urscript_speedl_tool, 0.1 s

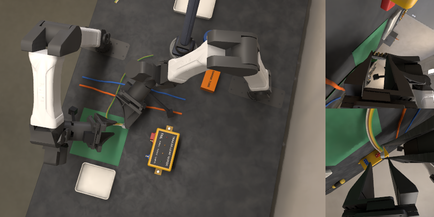R -178 891 103, 85 53 0, 25 -40 88, 38. L -126 916 118, -63 36 -69, -5 -90 -43, 32. Camera 968, -1 98 18, 100 1 0

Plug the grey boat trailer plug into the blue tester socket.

speedl(in_tool([-0.003, 0.000, 0.001, 0.00, 0.00, 0.00]), a=5) # right
rq_move(126) # right
speedl(in_tool([-0.003, 0.006, 0.000, 0.00, 0.00, 0.00]), a=5) # left
rq_move(158) # left
